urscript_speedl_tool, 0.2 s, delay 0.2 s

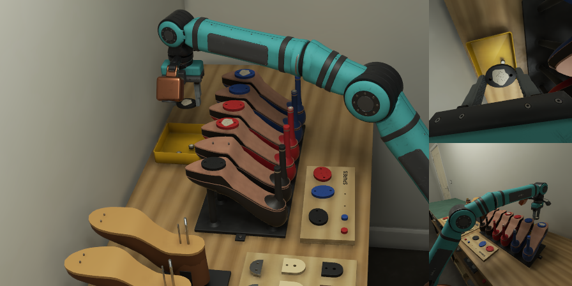R -165 1012 1763, 0 100 0, 98 0 -20, 58. Base. Camera 1174, -5 55 83, 100 8 0

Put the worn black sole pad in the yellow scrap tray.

speedl(in_tool([0.042, -0.024, 0.194, 0.00, 0.00, 0.00]), a=5)
rq_move(143)
set_base([0.000, 0.000, 0.00])
